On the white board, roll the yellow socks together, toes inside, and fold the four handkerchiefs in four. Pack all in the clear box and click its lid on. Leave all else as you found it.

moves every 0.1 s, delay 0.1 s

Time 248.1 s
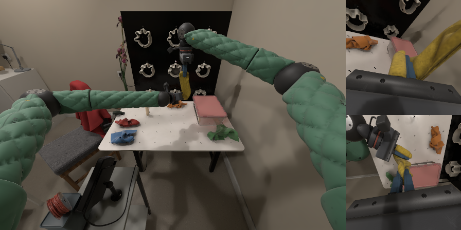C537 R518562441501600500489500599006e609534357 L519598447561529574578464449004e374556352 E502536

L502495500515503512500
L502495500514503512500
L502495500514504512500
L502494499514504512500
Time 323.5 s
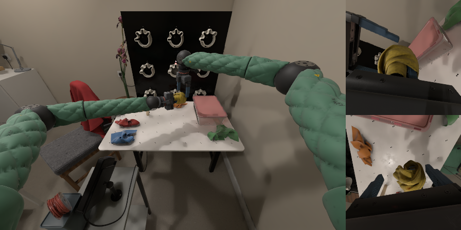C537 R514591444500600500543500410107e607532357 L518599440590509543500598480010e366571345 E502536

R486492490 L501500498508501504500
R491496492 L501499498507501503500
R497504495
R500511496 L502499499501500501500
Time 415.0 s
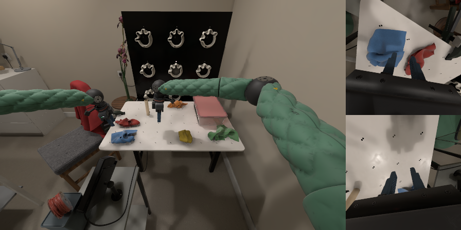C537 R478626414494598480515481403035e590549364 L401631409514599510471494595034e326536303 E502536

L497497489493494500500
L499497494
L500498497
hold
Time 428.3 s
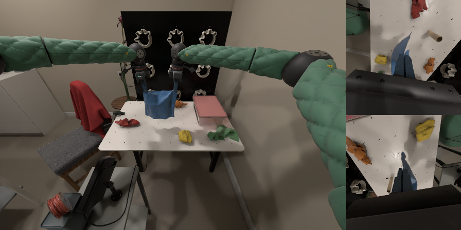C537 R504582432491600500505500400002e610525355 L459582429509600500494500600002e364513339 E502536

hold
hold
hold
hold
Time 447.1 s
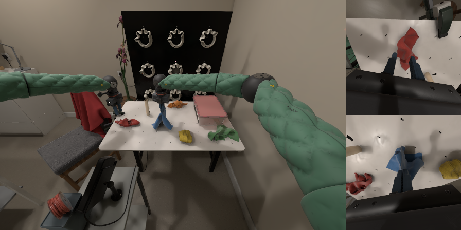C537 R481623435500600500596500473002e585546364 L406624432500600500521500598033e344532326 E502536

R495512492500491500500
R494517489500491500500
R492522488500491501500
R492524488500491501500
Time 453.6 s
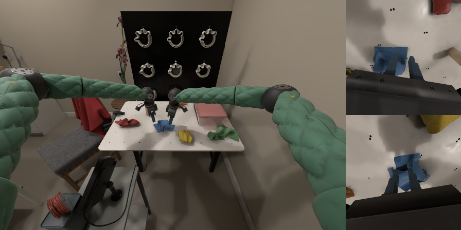C537 R497642429486599503478500402025e607555358 L465642433510599503471500596028e373538350 E502536

hold
hold
R507505502500500499500 L503505499500498500500
R512512506499501497500 L505512498500496501500
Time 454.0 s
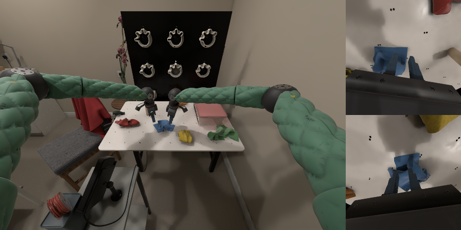C537 R499643430488599503477500403025e607555359 L465643433510599503469500595028e374538351 E502536

R516519509499501496500 L506519497500495501500
R514520508499501497500 L506520498500495501500
R510518504500501498500 L504518498
R502512499 L503511498
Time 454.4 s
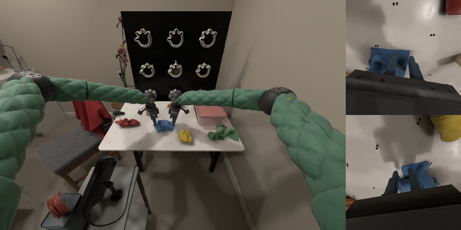C537 R503651433491600502476500403025e605559358 L467651432508600503464500593028e376542352 E502536

R498505495 L501506498
R497501493 L500503498
R497499492
R498500493 L500500499
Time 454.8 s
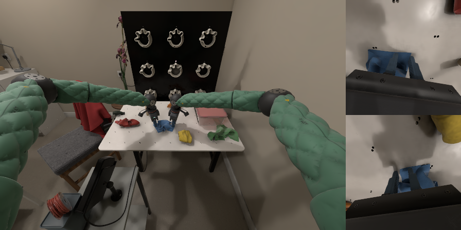C537 R502653431492600502476500403025e605559359 L467653432509600503464500593028e377543353 E502536

R499500495 L501500499
R500501497 L501501499
hold
R500500499
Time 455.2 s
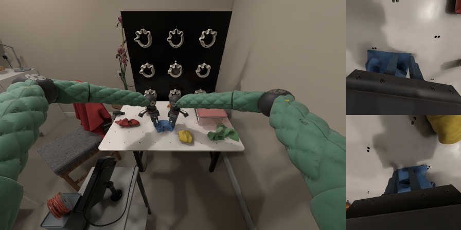C537 R501653430492600502476500403025e605560359 L467654432509600503464500593028e377544353 E502536

R501500499500500500494 L500499499500500500494
hold
hold
hold
R501499499500500500495 L501499499500500501494
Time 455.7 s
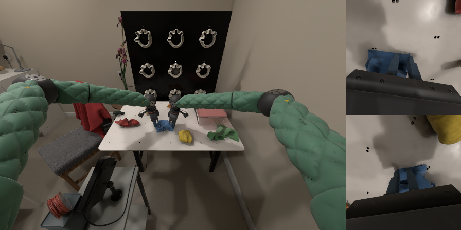C537 R501654430492600502476500403019e605560359 L467654432509600503464500593022e377544353 E502536

hold
hold
hold
R500499499500500500495 L500499499500500500494
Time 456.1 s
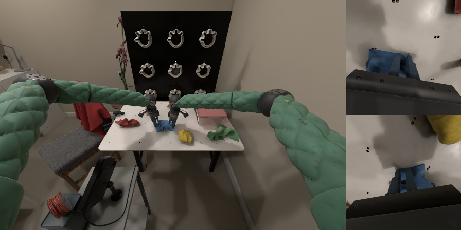C537 R501654430492600502476500403014e605560359 L467654432508600503464500593016e377544353 E502536

hold
hold
R501499499500500500497 L501499499500500500497
L501499499500500500497
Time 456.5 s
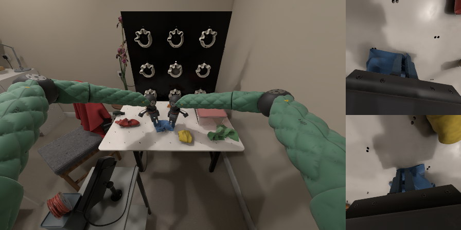C537 R501654430492600502476500403001e605560359 L467654432508600503464500593008e377544353 E502536

R501499499500500500507
hold
hold
hold
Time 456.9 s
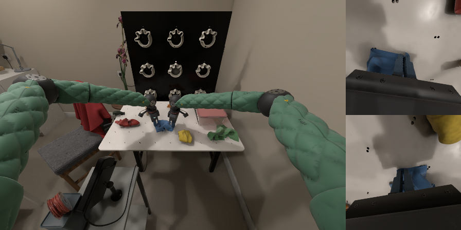C537 R501654430492600502476500403005e605560359 L467654432508600503464500593005e377544353 E502536

R501499499501500501497
hold
R501499499500500500506
hold
hold
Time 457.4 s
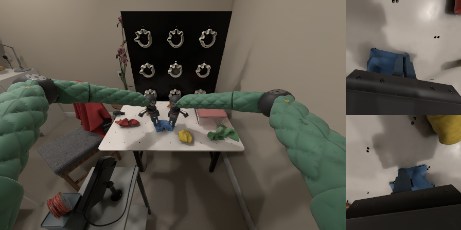C537 R501654430492600502476500403000e605560359 L467654432508600503464500593005e377544353 E502536

hold
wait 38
R501499499500500500495 L501499499500500500497
hold
hold
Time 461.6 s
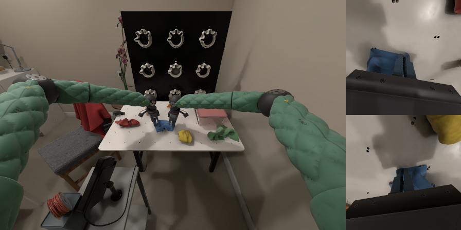C537 R501654430492600502476500403005e605560359 L467654432508600503464500593002e377544353 E502536

hold
hold
hold
L501499499501500500504
hold
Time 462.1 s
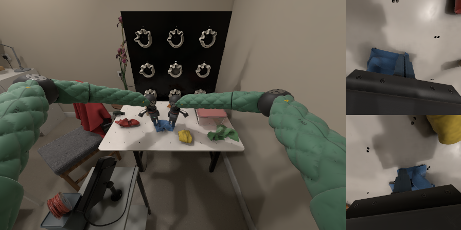C537 R501654430492600502476500403000e605560359 L467654432508600503464500593002e377544353 E502536

hold
hold
R500498499 L500497499
R500490499 L500489499
R500480499 L501480499
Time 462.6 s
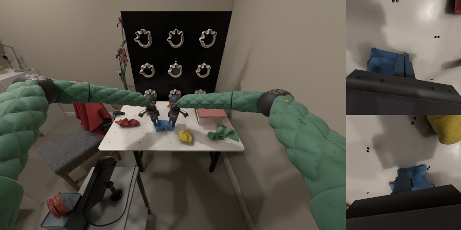C537 R501653430492600502476500403000e605559359 L467653432508600503464500593002e376543353 E502536

R501473499 L501474499e505491502
R501474499 L501474498
R501483498 L501482499
L501494499
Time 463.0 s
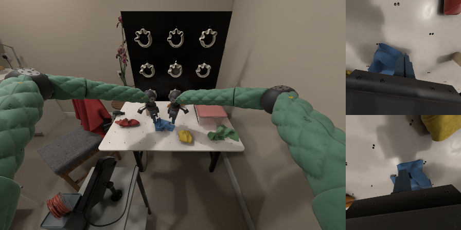C537 R501644430492600502476500403000e606555359 L467644432508600504464500593002e375538352 E502536

hold
hold
hold
hold
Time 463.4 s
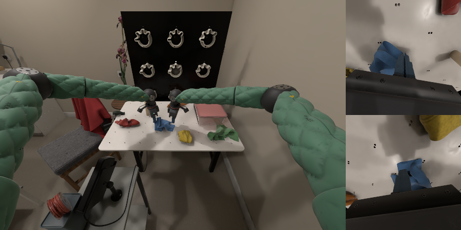C537 R501644430492600502476500403000e606555358 L467644432508600503464500593002e376538352 E502536

R501501499501500500514
R502505500501500500517
R502510501
R502512502500500500509
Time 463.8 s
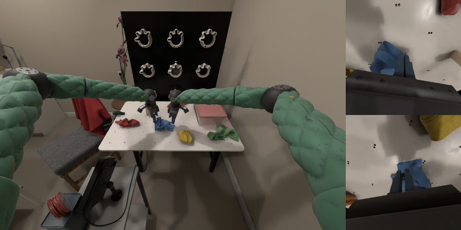C537 R501646430492600502476500403017e606556359 L467644432508600503464500593002e376538352 E502536

R502514501
R502512500
R501510499
R499508498
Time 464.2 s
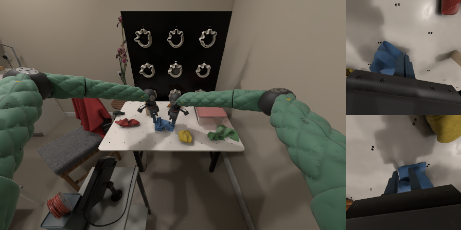C537 R501652431492600502476500403026e605559359 L467644432508600503464500593002e376538352 E502536

R499506497
R499504497
hold
R500501498
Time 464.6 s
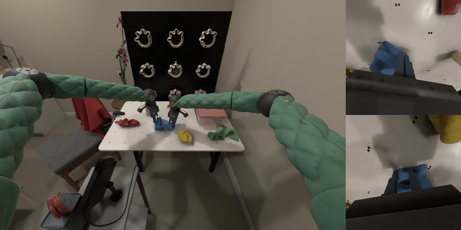C537 R501654430492600502476500403026e605561359 L467644432508600503464500593002e376538352 E502536

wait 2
R501501498500500501493
hold
R501501498500500500493
hold
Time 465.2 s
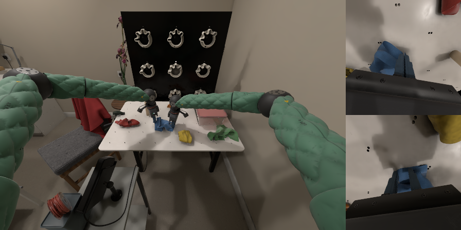C537 R501654430491600502476500403019e605561359 L467644432508600503464500593002e376538352 E502536

hold
hold
R501501499500500500495
hold
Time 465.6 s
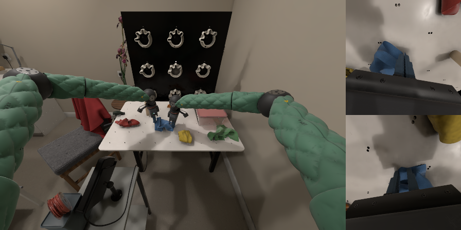C537 R501654430492600502476500403014e605561359 L467644432508600503464500593002e376538352 E502536

hold
hold
R501501498500500500495
hold
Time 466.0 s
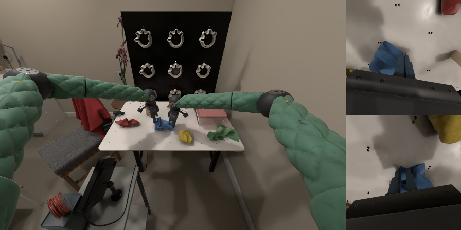C537 R501654430492600502476500403008e605561359 L467644432508600503464500593002e376538352 E502536

hold
hold
R500501499500500501497
hold
R501501499500500500506
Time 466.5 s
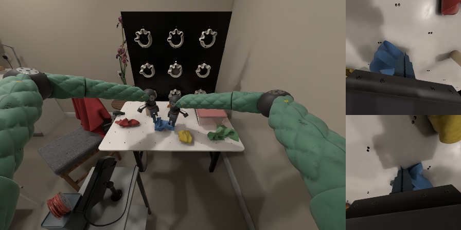C537 R501654430491600502476500403002e605561359 L467644432508600503464500593002e376538352 E502536

hold
R501501498500500500495
hold
hold
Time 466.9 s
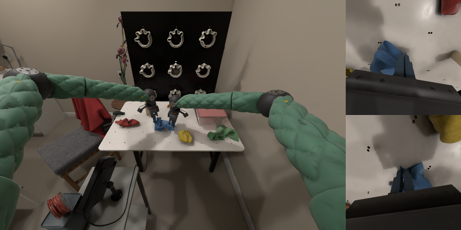C537 R501654430492600502476500403001e605561359 L467644432508600503464500593002e376538352 E502536

hold
hold
hold
R501496498
R501486498
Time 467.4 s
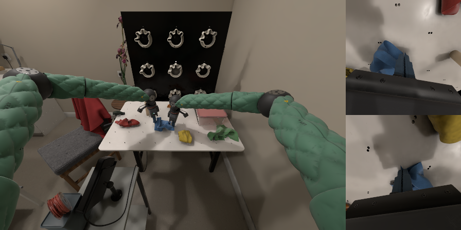C537 R501654430492600502476500403001e605561359 L467644432508600503464500593002e376538352 E502536

R500476499
R500471499
R501478499e495492502
R501488499e494498502
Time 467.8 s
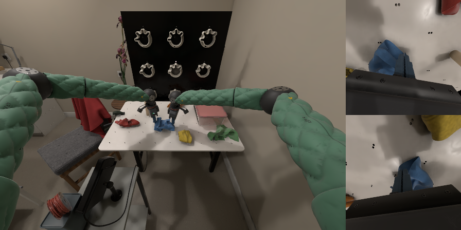C537 R501645430492600502476500403001e606555358 L467644432508600503464500593002e375538352 E502536

hold
hold
hold
hold
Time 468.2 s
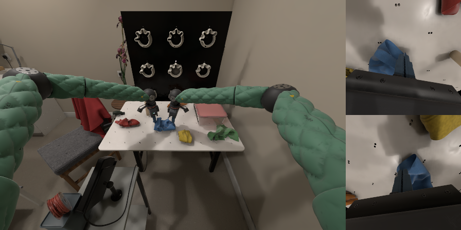C537 R501644430492600502476500403001e606555358 L467644432508600503464500593002e376538352 E502536

hold
R502492499500498500500 L500492499499502500500
R503485500500496500500 L500485499499505500500
R504475501500495500500 L499474500499506500500
R505467502500495500500 L499467500500506500500
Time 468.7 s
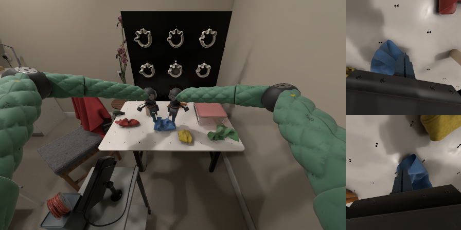C537 R501640430492600502480500402001e607552358 L467641432508600502468501595002e375536351 E502536

R506460503500495500500 L499460501500506500500
R508456504499495500500 L499457501499506500500
R509458504499495500500 L499457501499506500500
R510459506500496500500 L500459502499506500500
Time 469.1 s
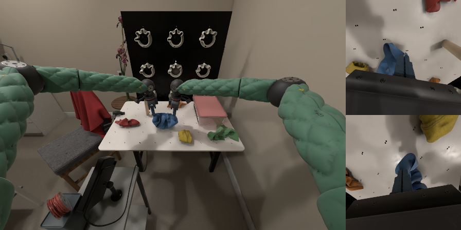C537 R504625432492600500487499401001e610545357 L466625433509600501476502597002e372530349 E502536

R512460509500496500500 L502460506500507501500e511488504
R515461512500496499500 L504461510500507501500
R519460517500496499500 L507459515501507502500
R521461520500497499500 L508460519501506502500
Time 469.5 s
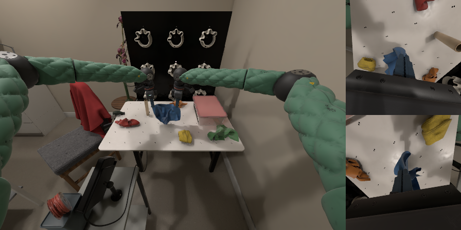C537 R510607438493600500493499400001e611538356 L467607437508600500487501599002e375523349 E502536

R522462521500497499500 L510461521501507501500
R521465520500496499500 L509465521500507501500
R517474515501496499500 L507475515500507501500
R511481511501497499500 L505482510501506501500
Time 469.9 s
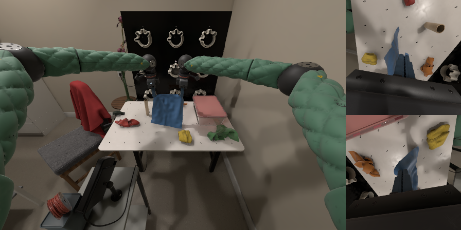C537 R517595445493600499498499400001e611532355 L470595445506600499495501600002e382519352 E502536

R506490505500498499500 L503490505501504501500
R502496501500499499500
hold
hold
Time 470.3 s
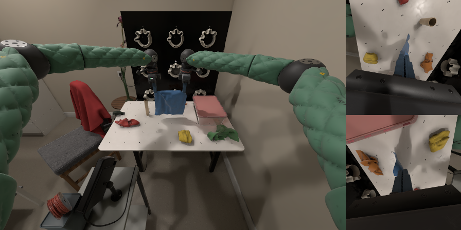C537 R519592448495600500500500400001e610531355 L471592447505600499500501600002e384518352 E502536

hold
hold
hold
hold
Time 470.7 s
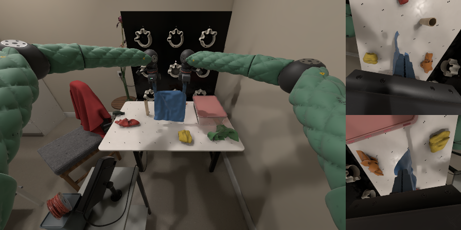C537 R519592448495600500500500400001e610531355 L470592447505600500500500600002e384518352 E502536

hold
hold
hold
hold
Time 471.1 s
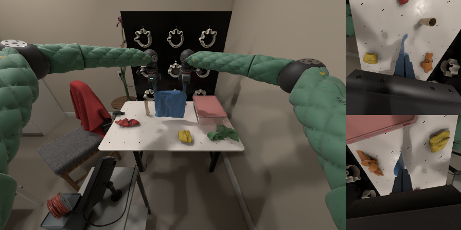C537 R519592448495600500500500400001e610531355 L470592447505600500500500600002e384518352 E502536

hold
hold
hold
hold
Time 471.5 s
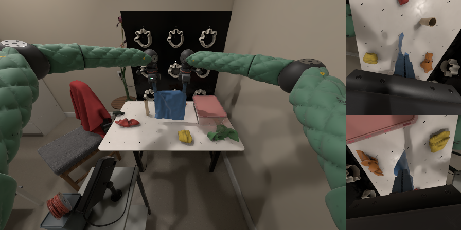C537 R519592448495600500500500400001e610531355 L470592447505600500500500600002e384518352 E502536

hold
hold
hold
hold
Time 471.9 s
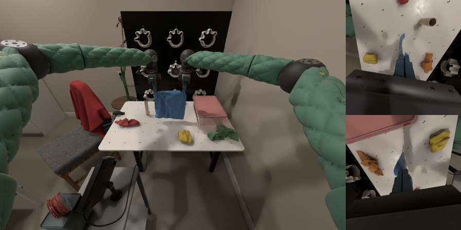C537 R519592448495600500500500400001e610531355 L470592447505600500500500600002e384518352 E502536

hold
hold
hold
hold
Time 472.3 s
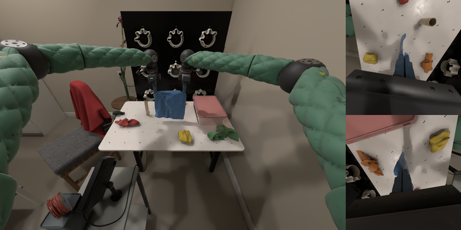C537 R519592448495600500500500400001e610531355 L470592447505600500500500600002e384518352 E502536

hold
hold
hold
hold
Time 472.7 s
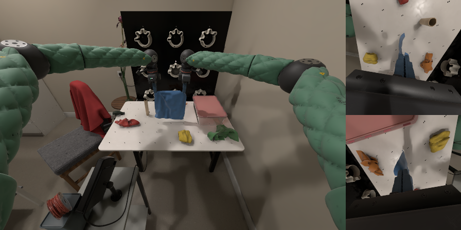C537 R519592448495600500500500400001e610531355 L470592447505600500500500600002e384518352 E502536

hold
hold
hold
hold
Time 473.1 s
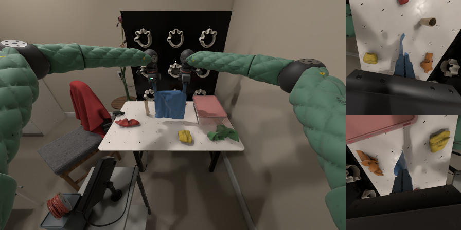C537 R519592448495600500500500400001e610531355 L470592447505600500500500600002e384518352 E502536

hold
hold
hold
hold
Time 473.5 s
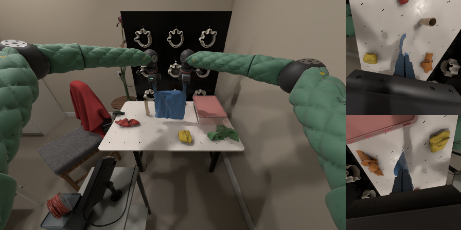C537 R519592448495600500500500400001e610531355 L470592447505600500500500600002e384518352 E502536

R499497500500500499500 L497500501501500501500
R498496503500500498500 L493502503501500502500
R496494506500500498500 L489504505500500503500
R496494507500500498500 L487506507
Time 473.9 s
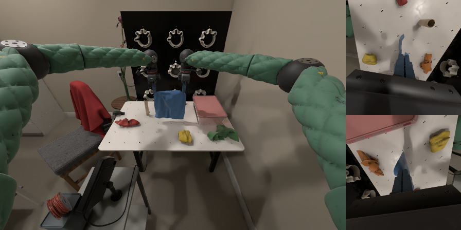C537 R518591449497600500500500400001e608531356 L468593449503600500500500600002e384519352 E502536

R496494506500500497500 L487508507500500503500
R497496503 L489510504
R501499497501500498500 L494510497
R503504490 L497511489500500502500
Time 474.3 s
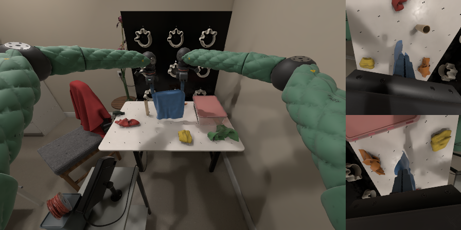C537 R516590451499600499500499400001e604530357 L465597451502600500500500600002e384521352 E502536

R504509482e503506500 L498512481e500506501
R505513477e507507499 L498514477e497505499
R505515474 L498515474
R504516473 L497518472
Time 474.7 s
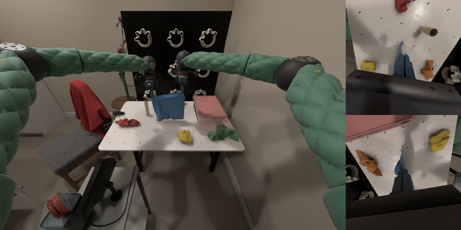C537 R516595444500600500501500400001e610530356 L465602444501600500500500600002e379520350 E502536

R504517473 L497519472
R504518473 L497520473
R504518474 L498519474
R504518477 L498518477
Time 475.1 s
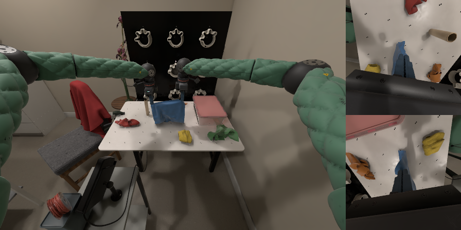C537 R516602433499600500501500400001e616533354 L465610433501600500500500600002e374522348 E502536

R504518478 L498518478
R504517480 L498518480
R504516482 L498518481
R504517483 L497519482
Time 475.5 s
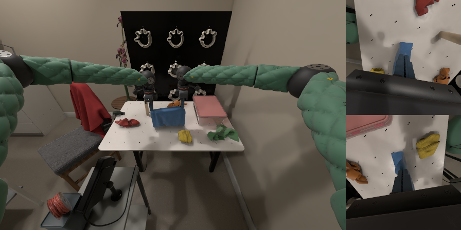C537 R516610425499600500501500400001e620536352 L465617425501600500500500600002e370525347 E502536

R504519482 L497520482
R504520482 L498521482e502509503
R504521483 L498522483
R504520484 L498522484
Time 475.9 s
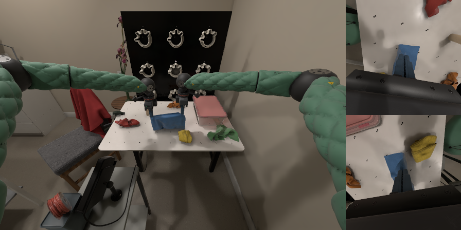C537 R516618419499600500501500400001e622540352 L465625418501600500500500600002e368527346 E502536

R504516488e499508501 L498518487
R504511491 L497512491
R504505495 L497506495
R504501497
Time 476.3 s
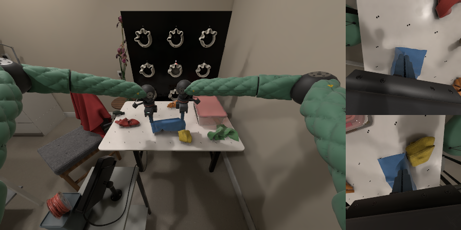C537 R516624415499600500501500400001e623541351 L465631414501600500500500600002e367529346 E502536

L498500498
hold
hold
hold
R504504508500499499500 L499504505500498501500
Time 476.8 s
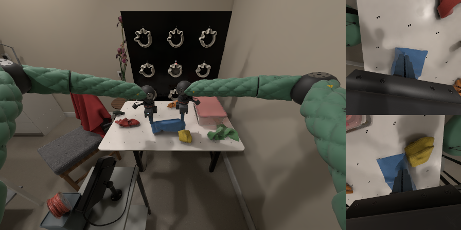C537 R516624414499600500501500400001e623541351 L465632414501600500500500600002e367529346 E502536

R504510517500497499500 L500508512500496501500
R503518526500496499500 L501514518500496502500
R503522531500496499500 L501517521500496502500
R503525531 L502519521
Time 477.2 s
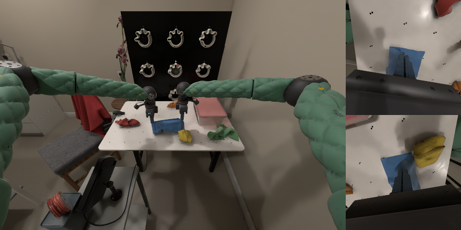C537 R516631424500600500505500400001e618546354 L465637421500600499495501600002e372533349 E502536

R502527529 L502520519
R502524523 L502517515
R501521517 L502513511
R502511509 L502507505501500500500
